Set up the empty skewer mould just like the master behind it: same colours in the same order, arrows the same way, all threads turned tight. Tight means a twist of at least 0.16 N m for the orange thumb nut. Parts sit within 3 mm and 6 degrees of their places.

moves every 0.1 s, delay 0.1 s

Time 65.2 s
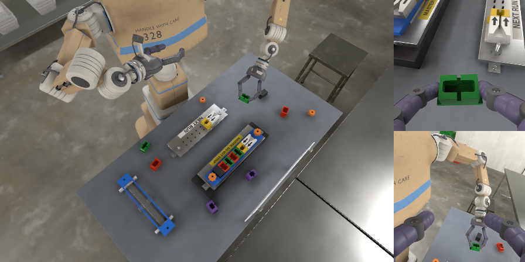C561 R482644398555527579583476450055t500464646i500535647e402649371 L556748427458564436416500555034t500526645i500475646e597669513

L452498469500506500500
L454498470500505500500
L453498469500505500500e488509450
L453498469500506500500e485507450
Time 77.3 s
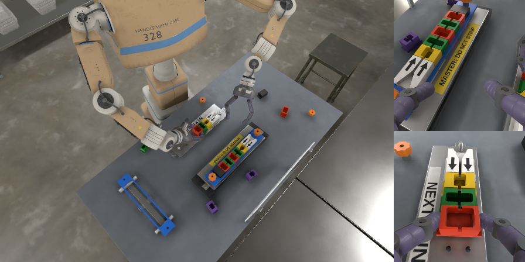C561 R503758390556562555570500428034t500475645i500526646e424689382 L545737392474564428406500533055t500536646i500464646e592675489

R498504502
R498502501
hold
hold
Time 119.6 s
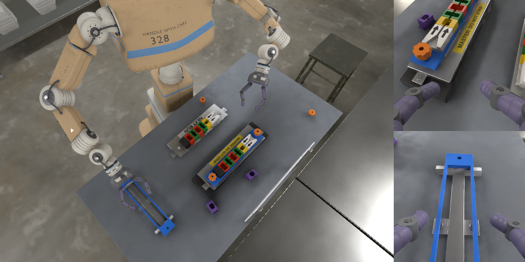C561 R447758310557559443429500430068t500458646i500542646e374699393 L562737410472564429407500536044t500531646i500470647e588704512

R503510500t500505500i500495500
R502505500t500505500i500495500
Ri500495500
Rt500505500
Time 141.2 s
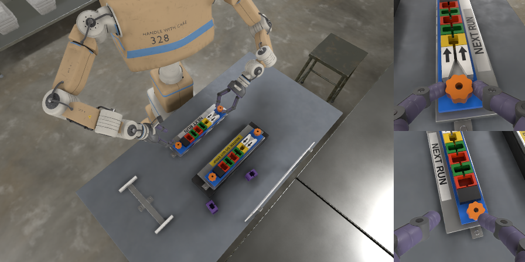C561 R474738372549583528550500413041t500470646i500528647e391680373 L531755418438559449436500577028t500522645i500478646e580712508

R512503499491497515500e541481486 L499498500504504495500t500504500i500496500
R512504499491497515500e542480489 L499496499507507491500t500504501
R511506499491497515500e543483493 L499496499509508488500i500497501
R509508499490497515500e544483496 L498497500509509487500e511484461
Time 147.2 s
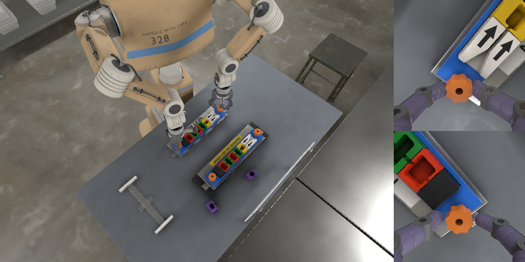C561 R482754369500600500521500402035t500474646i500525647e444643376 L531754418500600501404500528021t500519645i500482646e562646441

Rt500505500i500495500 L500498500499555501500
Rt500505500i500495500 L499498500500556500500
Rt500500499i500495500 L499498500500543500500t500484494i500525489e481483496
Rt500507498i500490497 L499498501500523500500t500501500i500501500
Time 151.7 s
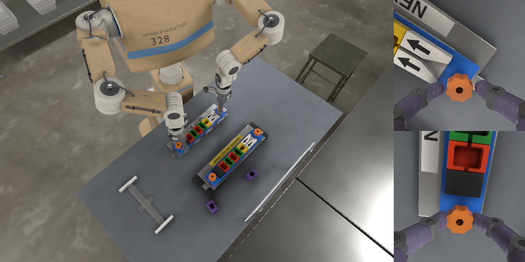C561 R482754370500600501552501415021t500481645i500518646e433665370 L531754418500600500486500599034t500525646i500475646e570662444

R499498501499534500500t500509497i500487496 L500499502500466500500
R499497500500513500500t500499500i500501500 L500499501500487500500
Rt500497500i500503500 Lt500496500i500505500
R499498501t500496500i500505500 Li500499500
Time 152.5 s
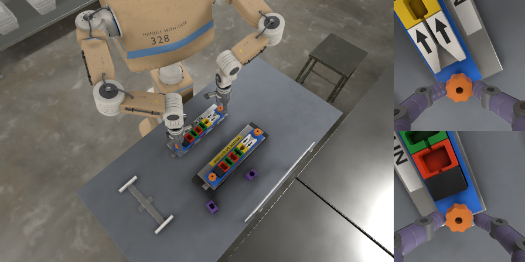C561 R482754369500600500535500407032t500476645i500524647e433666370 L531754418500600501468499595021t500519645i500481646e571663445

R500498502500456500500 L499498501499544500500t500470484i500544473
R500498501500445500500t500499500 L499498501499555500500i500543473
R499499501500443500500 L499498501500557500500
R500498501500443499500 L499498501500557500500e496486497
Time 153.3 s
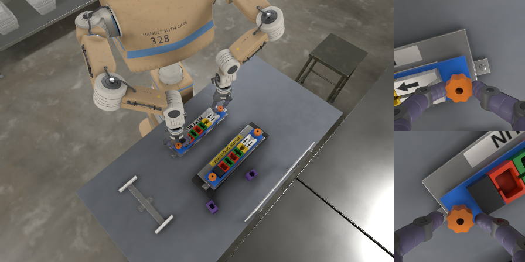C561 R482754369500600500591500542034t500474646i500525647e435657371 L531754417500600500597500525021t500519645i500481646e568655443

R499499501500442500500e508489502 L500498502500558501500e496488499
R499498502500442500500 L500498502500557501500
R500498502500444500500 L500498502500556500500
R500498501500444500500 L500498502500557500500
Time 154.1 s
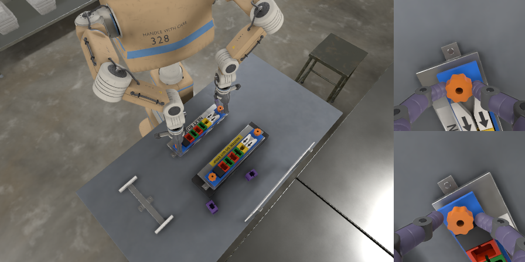C561 R482754370500600500450500586034t500474646i500525647e439649373 L530754418500600501516501401021t500519645i500482646e562646441

R500498501500443500500e501503500 L501498501500557500500e501501500
R499499501500442500500e501502500 L501498501500558500500e504504501
R500499501500442500500 L501498501500558501500
R500499501500444500500e502501501 L501498501499556501500e502500501
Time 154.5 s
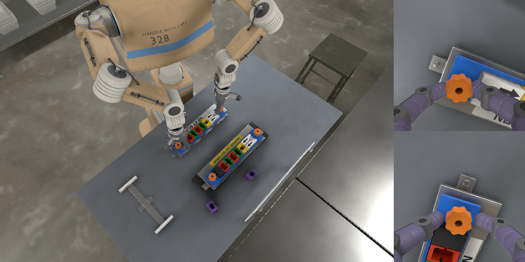C561 R482754369499600500402499520034t500474646i500525647e439649373 L530754418500600501437501423021t500519645i500481646e562646441

R500498501500443500500e501503500 L501498501499557500500
R500498502500444500500e500503500 L501498501500556500500e501502500
R499498501500442499500e500500500 L501498500500558500500
R499499501500443500500e500501500 L501498500500557500500e501502500
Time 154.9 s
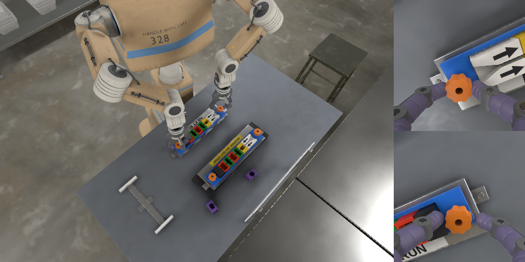C561 R482754370500600500413500450034t500474646i500525647e439649372 L531754418500600501401500483021t500519645i500482646e562646441

R500499501500443500500 L500498500499557500500
R500499502500443500500 L500498500499557501500
R500498501500442500500 L500498500500558501500
R499498501500443500500 L500498500500558500500
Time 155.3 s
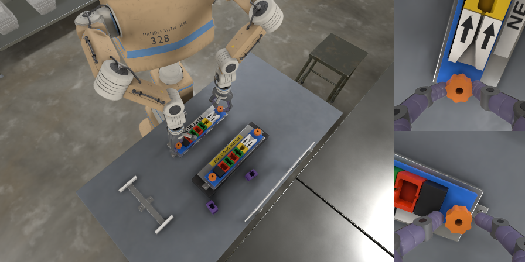C561 R482754370499600500478500402034t500474646i500525647e441647374 L531755418500600500421500561021t500519645i500482646e560643440

R500499501500447500500t500504500i500495500 L500498500500554500500t500477489i500535482e487488497
R500498501500465500500e508490506 L499498501500535500500t500492497i500513496
R499498501500486500500t500504500i500495500 L499498501500514500500t500501500i500499500e493493499
Rt500504500i500495500 Lt500503500i500497500
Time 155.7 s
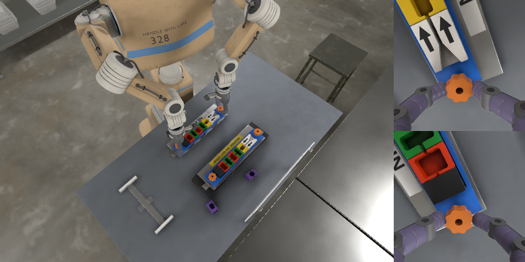C561 R482754369500600500530500404027t500478646i500521647e444643376 L531754418500600500462500593023t500521645i500481646e556640439

Rt500499500i500495500 Lt500503500i500497500
Rt500511496i500483493
Rt500523490i500467483
R499499501500504500500t500532483i500456471 L500499501500496500500i500498500
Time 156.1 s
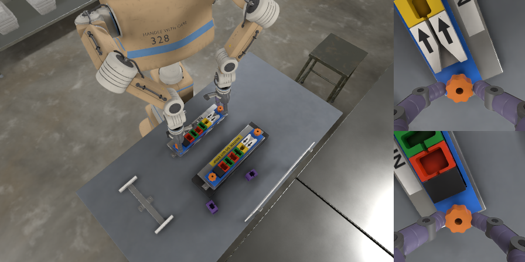C561 R482754369500600500529500404022t500479645i500518646e444643376 L531754418500600500463500593029t500523645i500478646e556639439

R499499501500523500500t500531484i500458473 L500499501500477500500t500501500i500498500
R499498501500544500500t500531484i500457472 L499499501499456500500t500502501i500498500
R499498501500555500500e489516492 L500499501499444499500i500498500e517517503
R499498501499556500500 L500499501500444499500
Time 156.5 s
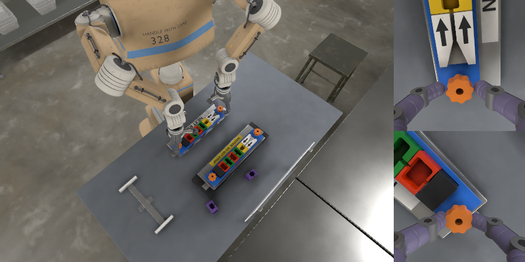C561 R482754370500600500467500405021t500480645i500518646e441647374 L531754418500600500415500552033t500525646i500476646e560643440

R500498501499557500500 L500499502500443500500
R500498501499557500500 L500498501500443500500
R499498501500558499500 L499498501500442500500
R499498500500557499500 L499499501500444499500
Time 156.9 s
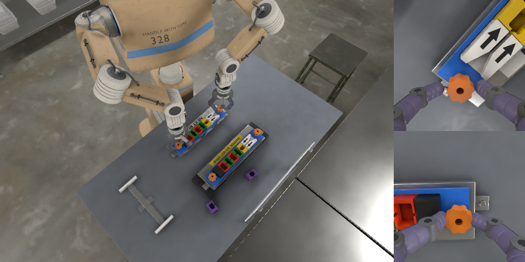C561 R482754370500600500412500452021t500480645i500518646e437652372 L531754418500600500402500482034t500526646i500475646e565649441

R500498500500556500500 L499499501500444499500
R500498500499557501500 L500499501500443499500
R499498500499556500500e500507499 L500499501500444499500
R499498500499557500500 L499499501500443500500
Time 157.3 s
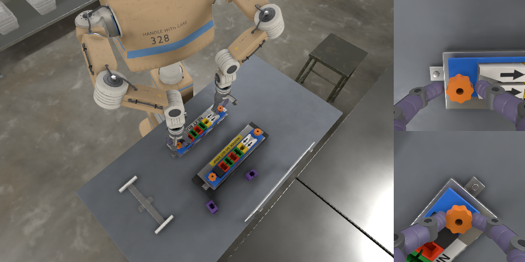C561 R482754370500600500405500532021t500480645i500518646e436657371 L531754418500600501447501415034t500526646i500475646e567654442

R499498500500557500500 L499499501500443500500
R499498500500558500500 L500499501500442499500e501507500
R499498500499557500500 L499499501500443499500
R498498500499557500500e501506500 L499498501500443499500
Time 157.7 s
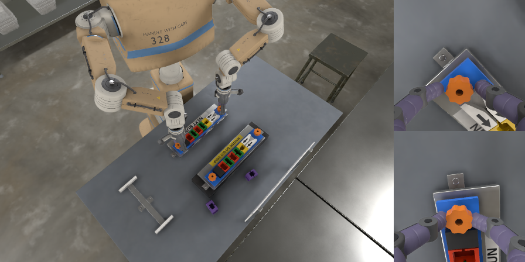C561 R482754370500600500460500592021t500481645i500518646e434661370 L531754418500600501527501404034t500526646i500475646e569658443

R498498500499557500500e502500501 L499499501500443500500e504509502
R498498500500556500500e503500500 L500499501500444499500
R498498500500556500500e501499501 L499498501500444499500e500502500
R498498500500557500500 L499499502500443499500e499498499
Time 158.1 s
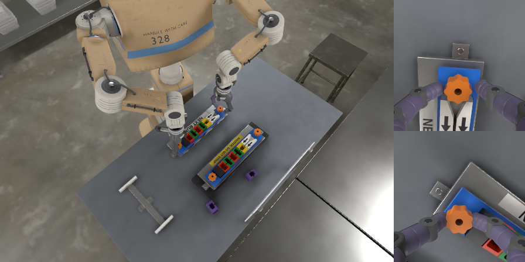C561 R482754370500600500550500586021t500481645i500518646e434662370 L531754418500600501594500465034t500526646i500475646e570661444

R498498500499556500500e501498501 L499499501500444500500
R498498501499557500500 L499499501500444500500e500500500
R498498501500557500500e503498500 L500498501500443499500
R498498501500556500500 L499499502500444499500e500501500
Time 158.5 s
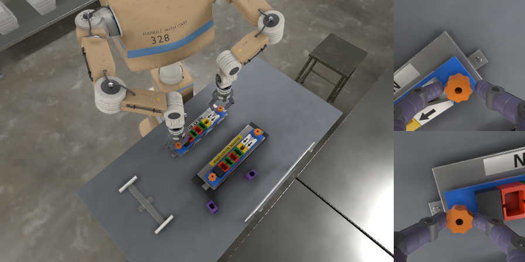C561 R482754369500600500595500531021t500481645i500518646e434662370 L531754418500600501593500536034t500526646i500475646e570661444

R499499501500557500500e503499501 L499498501499442500500e500499499
R499498501500558500500e502498501 L499498501499442500500
R499498501500557500500e503498501 L500499501500443500500e501500500
R499499501500557500500 L500499501500443500500
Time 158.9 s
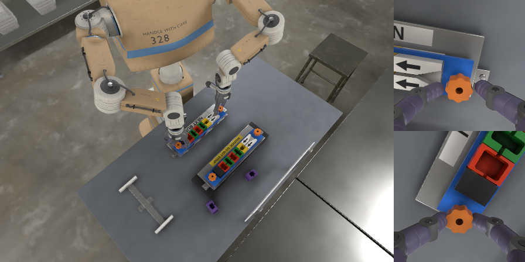C561 R482754369500600500587500450021t500481645i500518646e434662370 L531754418500600500536500593034t500526646i500475646e570661444

R499498501500556500500 L499498501500444499500
R499498501500553500500t500523490i500465481 L499498501500447500500t500495500i500505500
R499498501500534500500t500508497i500487495 L499499501500466500500e499504500
R499498501500513500500t500499500i500501500 L500499501500486500500t500495500
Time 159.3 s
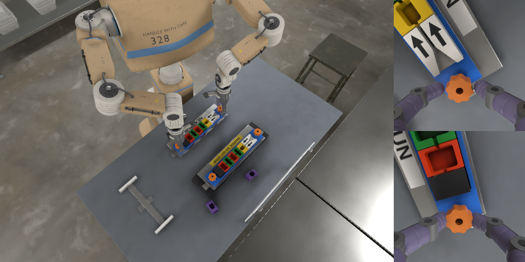C561 R482754369500600500533500406022t500480645i500519646e433665370 L531754418500600500466500594027t500522646i500478646e570664445

R499499501500503501500t500497500i500503500 Lt500499500i500505500
Rt500497500i500504500 Li500505500
Lt500493497i500509497
Lt500480492i500526489
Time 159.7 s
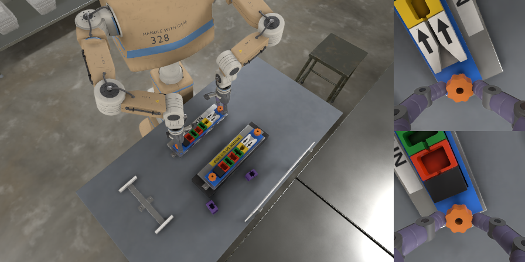C561 R482754369499600500532501405029t500476645i500522646e433665371 L531754417500600500464500593024t500521646i500481647e570663445

R500498502500496499500i500503500 L499499502500504500500t500469484i500539476
R500498502500477499500t500499500 L500499502500523500500t500467483i500542473
R500498501500456500500e505490500 L500498501500544500500i500543473
R500499501500445500500 L500498501500555500500i500543473
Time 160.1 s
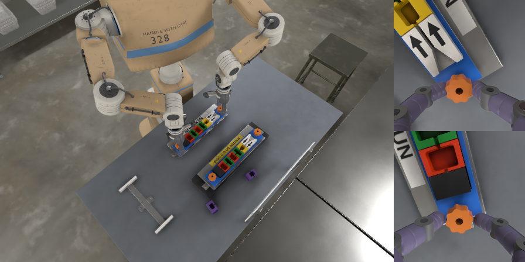C561 R482755369500600500568500427033t500476645i500525646e433664370 L531755418500600500507500600021t500519645i500481646e570662444

R499498501500443500500t500499501 L500498501500557500500e496488497
R499498501500444500500 L500498501500557500500
R499499502500444500500 L500498501500557501500
R499499502500443500500e503496501 L500498501500556501500e497488498
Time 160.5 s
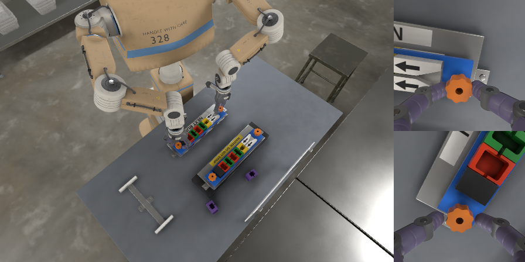C561 R482755369500600500600500491034t500475646i500525647e435659371 L531755418500600500572500570021t500519645i500481646e569658443

R500498501501444500500e508488502 L500498501500556500500
R500498501501443500500 L499498502500557500500
R500498501500444500500 L500498502500556500500
R500499502500443500500 L500498502500557500500
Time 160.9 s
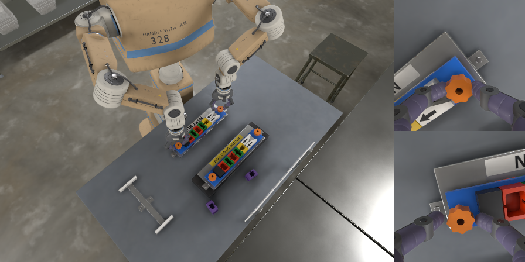C561 R482754369499600501574500567034t500475646i500525646e437654371 L531755418500600501600500496021t500519645i500481646e567653442

R499498501500442500500 L500498502500558500500e493487497
R499498501500443500500 L500498502500557501500
R500498501500443500500 L500498502500558501500
R500498502501444500500e502499500 L500498502500557500500
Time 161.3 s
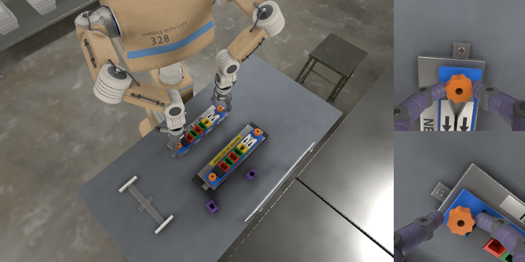C561 R482754369499600500501500600034t500475646i500525646e440650373 L531755417499600501564501423021t500519645i500481646e564648441

R500498502501443500500 L500498502500557500500e494492498
R499499501500443500500e501502500 L500498502500556500500
R500499501500442500500e501503500 L500497502500558501500e499499500
R500498501500443500500e500502500 L500498501500557500500e502502500
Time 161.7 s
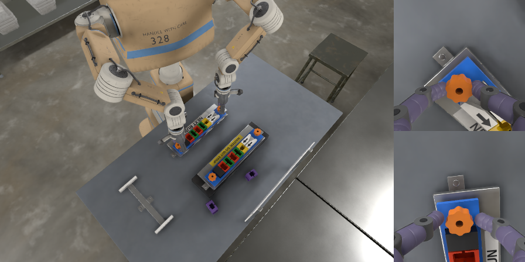C561 R482754369499600500420499560034t500475646i500525646e440650373 L531755418500600501476501403021t500519645i500481646e562645441

R500499502500443500500e501501500 L500498502499557500500e503503501
R500498502500442499500e500501500 L500498502499558500500
R499499501500444500500 L500498501500556501500e500501500
R499499501500443500500e501501500 L500497501500557500500e503503501
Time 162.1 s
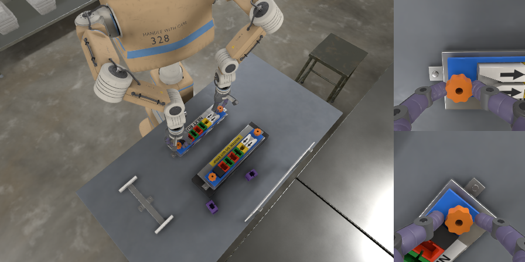C561 R482754369499600499400499491034t500475646i500525646e440649373 L531755418500600501417500444021t500519645i500481646e562646441

R500498502501443500500e500505500 L501497501500557500500
R500498501501444500500 L500498501500556500500e500500500
R499499501500443500500e502501501 L500497501500557500500
R499499501500443500500 L500497501500557501500e499496500
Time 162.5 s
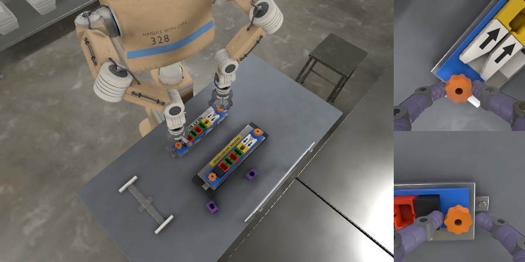C561 R482754369499600500440499420034t500475646i500525646e440649373 L531755418500600500403500523021t500519645i500481646e562645441

R499499501500443500500 L500498501500557500500
R500498501500443500500 L500497501500557500500
R500498502501448500500t500506500i500495500 L500497501500552500500t500476489i500535481
R500498501501466500500e509490506 L500497501500534501500t500491497i500513495e492491499
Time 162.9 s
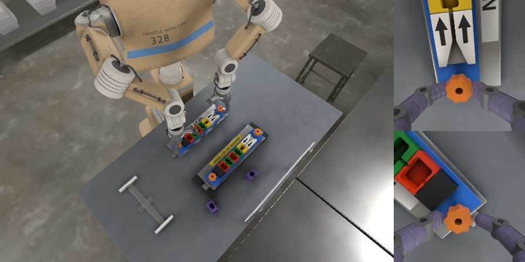C561 R482754370500600500515500401032t500476646i500524646e442645374 L531755418501600500449500586021t500519645i500481646e559642440

R499498501500486500500t500506500 L500497501500515501500t500501500i500499500
Rt500501499i500495500 L500497501500503500500t500503500i500497500
R499499501500500500500t500500499i500498500 L500498501t500504500i500496500
Rt500514495i500483494
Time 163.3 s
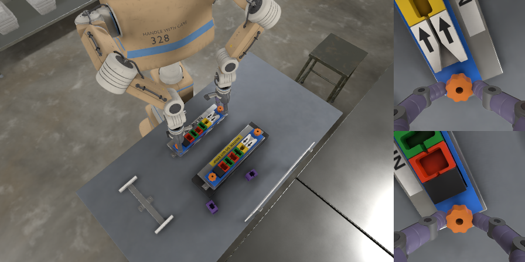C561 R482754369500600500528500404026t500478646i500520647e444643375 L531754418500600500461500592029t500523646i500478646e557640440

Rt500526488i500467483
R499498501500504500500t500534482i500457472 L499499502500496500500
R499498501499523500500 L499499502500477500500t500501500i500499500
R500498500499544500500i500457473 L500499501500456500500i500499500
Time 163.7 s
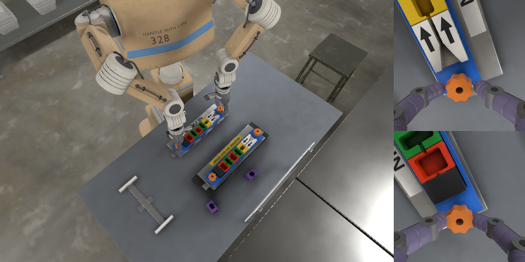C561 R482755370499600500515500401021t500481645i500519646e443644375 L531754418500600500449500586031t500524646i500476646e558641440

R500498500499555500500e488517491 L499499501500445500500t500501500
R499498500500557499500 L499499501500444500500i500499500e513517503
R499498500500556500500 L500498501500444499500
R499498500499557500500 L500499501500443499500
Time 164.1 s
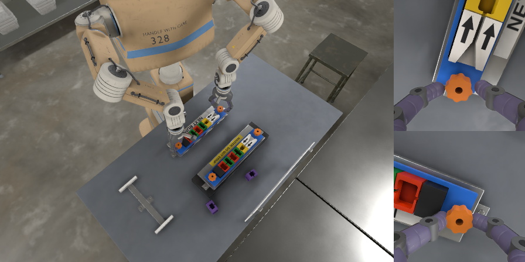C561 R482755370500600500431500427021t500481645i500519646e439651372 L531754418500600501401500512033t500525646i500475646e563647441

R499498500499558500500 L499499501500442499500
R499498500499558500500 L499499501500443499500
R499498500499558501500 L499499501500443500500
R499498500500558501500e501508500 L500499501500443500500
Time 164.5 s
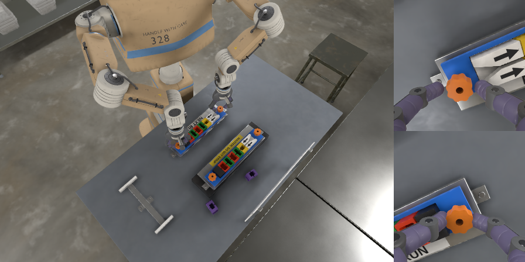C561 R482755370499600500400499492021t500481645i500519646e437656371 L531754418500600501417500444034t500525646i500475646e567652442

R499497500500558500500 L500499501500442499500
R498497500499557500500 L499498501500443499500
R498498500499556500500 L499498501500444499500e502509501
R498498500499558501500e500507501 L499499502500443499500
